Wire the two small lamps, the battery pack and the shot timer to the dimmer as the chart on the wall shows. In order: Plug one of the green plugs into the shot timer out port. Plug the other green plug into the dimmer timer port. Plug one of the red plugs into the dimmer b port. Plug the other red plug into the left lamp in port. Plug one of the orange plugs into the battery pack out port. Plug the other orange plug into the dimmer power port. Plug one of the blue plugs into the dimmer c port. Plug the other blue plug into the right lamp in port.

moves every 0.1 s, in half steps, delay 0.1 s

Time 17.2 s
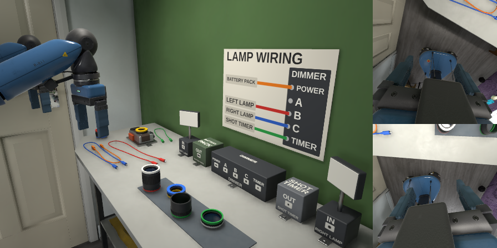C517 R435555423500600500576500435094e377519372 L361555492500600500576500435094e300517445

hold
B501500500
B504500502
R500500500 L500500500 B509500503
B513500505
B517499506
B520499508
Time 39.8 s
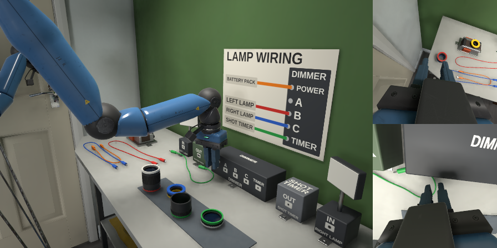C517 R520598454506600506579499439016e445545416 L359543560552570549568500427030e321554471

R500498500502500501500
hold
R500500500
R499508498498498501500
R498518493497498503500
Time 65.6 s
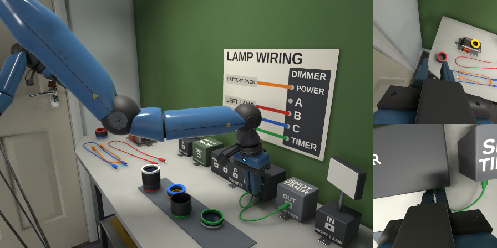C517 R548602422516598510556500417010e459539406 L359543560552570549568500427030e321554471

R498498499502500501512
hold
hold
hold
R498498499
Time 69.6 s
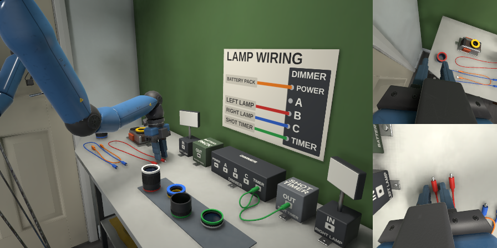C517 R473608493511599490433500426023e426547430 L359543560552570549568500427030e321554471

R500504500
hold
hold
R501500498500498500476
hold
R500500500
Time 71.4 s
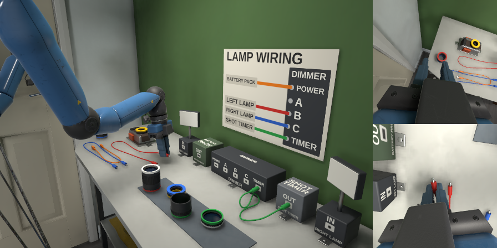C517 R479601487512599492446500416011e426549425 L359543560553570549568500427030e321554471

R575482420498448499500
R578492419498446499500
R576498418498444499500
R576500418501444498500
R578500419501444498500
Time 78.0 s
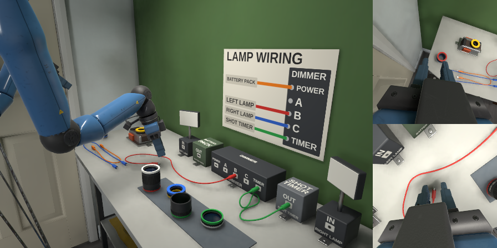C517 R473597483527596503512500401028e417553413 L359543560552570549568500427030e321554471

R476500518500506500500
R490500505
hold
hold
hold
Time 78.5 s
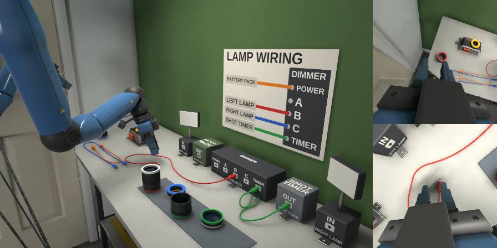C517 R468598486528596502508500400028e416553415 L359543560552570549568500427030e321554471

R495500496501510502496
R492502491501520504500
R489508488499524504500
R489516488499524504500
R492526491499518502500
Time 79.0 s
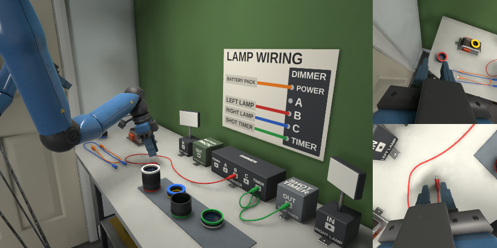C517 R466599485525597498493500400024e416553415 L359543560552570549568500427030e321554471

R497532495
R499534498
R498532499502500501500
R500524500
R500514500500500500500
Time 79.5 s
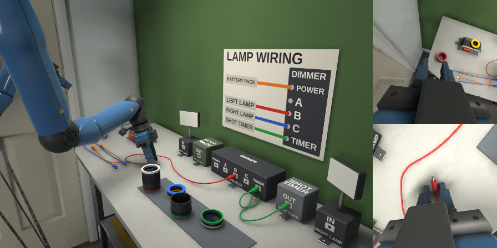C517 R466608484524597497487500401024e415553414 L359543560552570549568500427030e321554471

R500506500
hold
hold
R500498500500500500476
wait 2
R500500500
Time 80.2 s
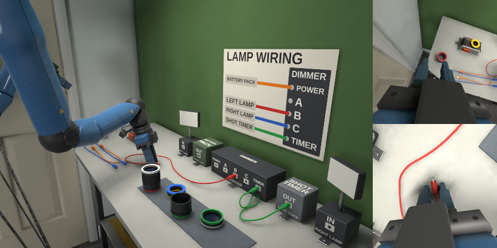C517 R466609484524597497487500401020e415553414 L359543560552570549568500427030e321554471

hold
hold
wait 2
R500490500
R501480502500498500500
R511468512500486500500
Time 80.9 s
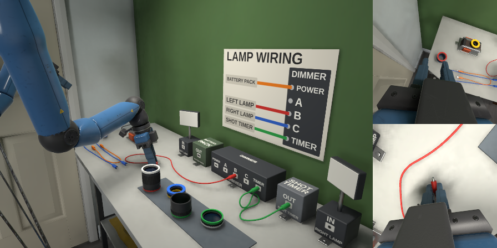C517 R466608484524597497488500401011e415553414 L359543560552570549568500427030e321554471

R525460522500470500500
R539464537500450500500
R552476551500434500500
R557488554500432500500
R555498554500438500500
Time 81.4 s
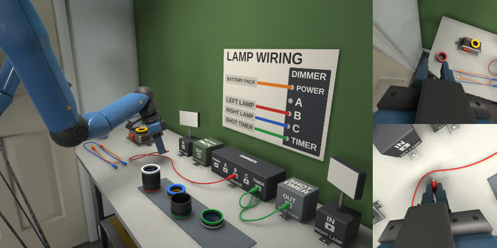C517 R476600493523597507530500405011e420552420 L359543559552570549568500427030e321554471

R550504544501456498500
R540506533502474499500
R527506522502488501500
R517506513500496500500
hold
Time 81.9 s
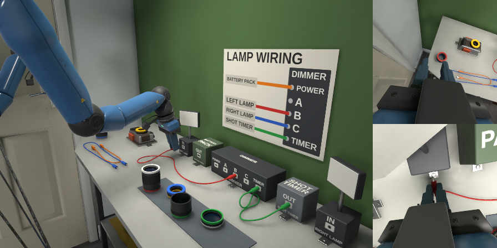C517 R487601503520597514557501417011e429547429 L359543560552570549568500427030e321554471

hold
R500500500
hold
hold
R503498503
R507498504499500502500
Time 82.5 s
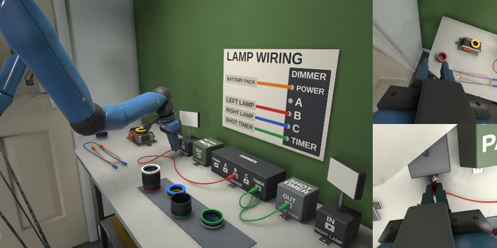C517 R487602503520597514557500418011e429547429 L359543560552570549568500427030e321554471

R509500505
R507500504
R507500506
R508500507
R510500507
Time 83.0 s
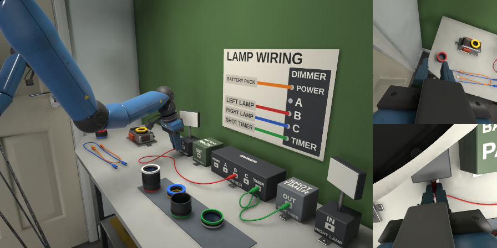C517 R489601504519597513557500418011e432545432 L359543559553570549568500427030e321554471

R512500508
R516500511
R518500511
R519500512
R518500511
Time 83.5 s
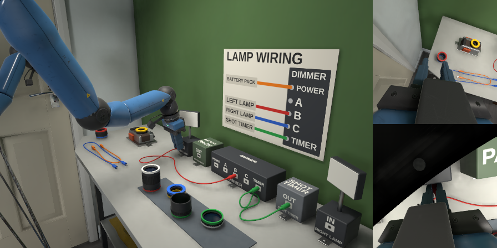C517 R491601505518597513557500418011e433544433 L359543559553570549568500427030e321554471

hold
hold
R512498508
R509498505
R505498504
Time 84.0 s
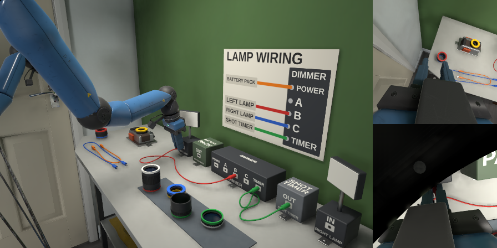C517 R491601505518598513557500418011e433544434 L359543559553570549568500427030e321554471

R502498501
R498498499
R497498497
hold
R497498497
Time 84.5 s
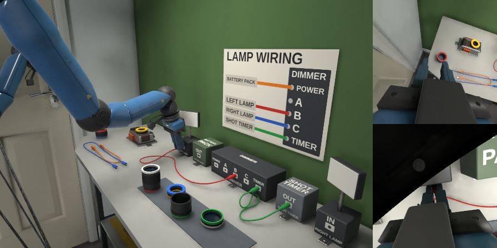C517 R491602505520597514557500418011e432545432 L360543560552570549568500427030e321554471

hold
hold
R498498499
hold
hold
hold
R500498500
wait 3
R500500500500500500512
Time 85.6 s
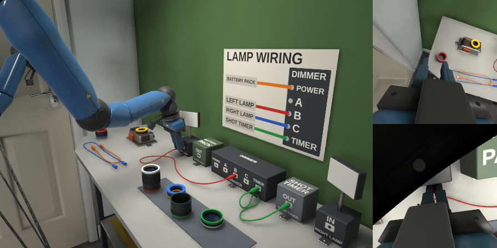C517 R491602505519597514557500418011e432545433 L359543560552570549568500427030e321554471

hold
hold
hold
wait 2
R499496498
R495490496
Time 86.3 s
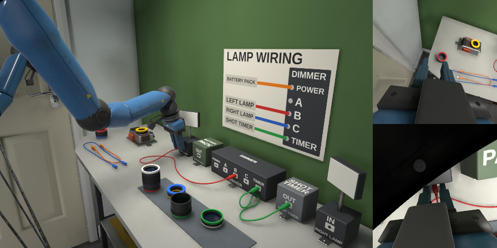C517 R491602506519597514557500418023e432545433 L359543560552570549568500427030e321554471

R489482495
R482474497500496500500
R471470500498492499505
R450476508498480501500
R427486516499468502500
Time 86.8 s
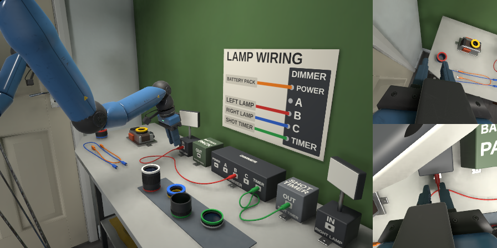C517 R485596505519597514561500420023e430546431 L359543560552570549568500427030e321554471

R405496524499458504500
R393502529497452503500
R389504530496448501500
R389504530498448501500
R392504529497450503500
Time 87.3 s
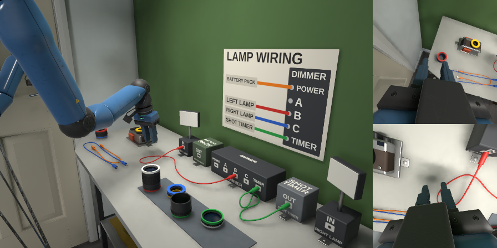C517 R455595513509598518591499458028e420549429 L359543560552570549568500427030e321554471

R392504529495450503500
R391504531496448501500
R389504530498448501500
R390504528498450501500
R392504527496450501500
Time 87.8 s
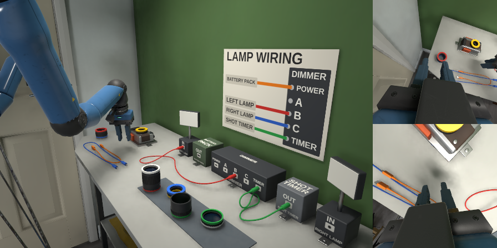C517 R427596521501599517600499501028e414548432 L359543560552570549568500427030e321554471

R392504529496450501500
R392504529498450501500
R398504527498452499500
R408502523498456499500
R430500517498468499500
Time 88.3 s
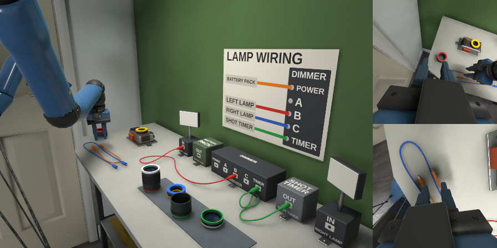C517 R398598529495599512589499546028e407544441 L359543560552570549568500427030e321554471

R457500510498480499500
R482500505499490502500
R496500501
R501500498500500500500
hold
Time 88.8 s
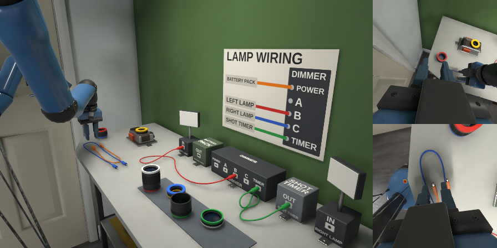C517 R390598531493599510582500558028e403542446 L359543560552570549568500427030e321554471

hold
hold
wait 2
R501500498
hold
hold
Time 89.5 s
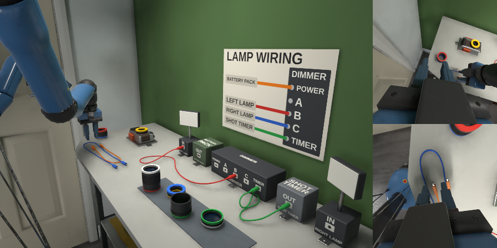C517 R390598531493599510582500558028e403542445 L359543560552570549568500427030e321554471

R501502498500500500487
R508514488497494497500
R514528475495488496500
R514538475495490496500
R509542482497494497500
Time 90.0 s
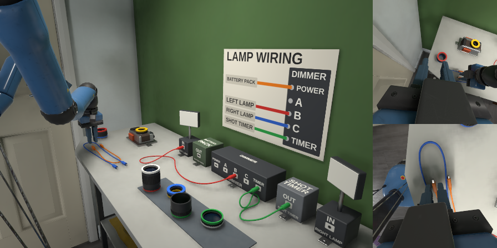C517 R392602527494600507579500562015e403543444 L359543560552570549568500427030e321554471

R505536491499496498500
R499526496
R493512496
R490502491
R489500488
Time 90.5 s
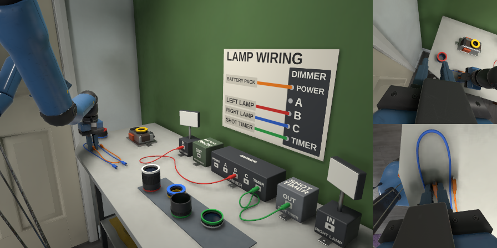C517 R392610525496600506577500564015e403543442 L359543560552570549568500427030e321554471

R488498490500500500503
R493492494
R498486499499500502513
R499474504501500502500
R498466506503500503500
